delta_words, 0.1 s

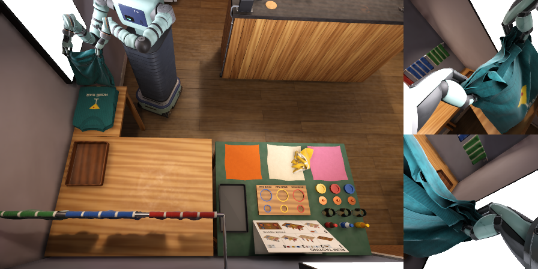R -814 1166 1010, -25 94 -22, -19 -27 -94, 1, tips 24 36 103, 21 52 106, 3 48 105. L -616 1167 1013, -26 94 -20, 26 27 93, 4, tips 9 -34 103, 18 -49 105, 2 -51 105. Base. Camera 1495, 4 93 37, 100 -4 0

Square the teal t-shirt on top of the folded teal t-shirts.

R down 4 near 12 tipaway 1 close 1t492520491i496482493m500493497 L down 4 near 12 tipaway 1 close 4t508473486i499519491m501511495 B498500500
